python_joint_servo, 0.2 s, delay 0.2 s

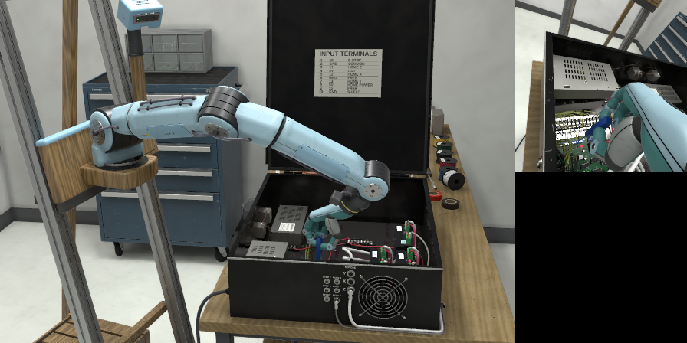R joints 20 72 43 64 151 -96 42, 800 -75 885, -9 -16 -98, -95 32 4, 3, tips 17 33 106, 19 58 108, 6 45 65, -10 43 58, -22 41 53. Torso joints 685. Camera 1310 -1493 1633, -40 85 -34, 91 42 -3
arm.servo_j([0.356, 1.262, 0.750, 1.119, 2.634, -1.675, 0.739])
arm.gripper.move(0.003)
arm.move_thumb(0.017, 0.033, 0.106)
arm.move_index(0.019, 0.058, 0.108)
arm.move_middle(0.006, 0.045, 0.065)
arm.move_ring(-0.010, 0.043, 0.058)
arm.move_little(-0.022, 0.041, 0.053)
torso.move(0.685)

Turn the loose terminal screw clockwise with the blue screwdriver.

arm.servo_j([0.630, 1.328, 0.997, 1.249, 2.716, -1.366, 1.388])
arm.gripper.move(0.000)
arm.move_thumb(0.017, 0.036, 0.105)
arm.move_index(0.019, 0.053, 0.105)
